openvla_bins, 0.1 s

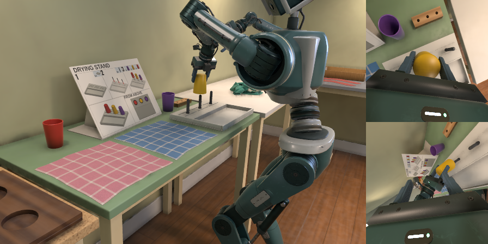R 183 -403 1535, -78 62 -9, 56 75 35, 75. L 82 -212 1495, -19 72 67, 93 -9 36, 57. Base. Camera 436, 3 -95 -31

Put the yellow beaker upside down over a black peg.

128 128 128 128 128 128 174 127 137 130 128 128 128 108 128 128 128
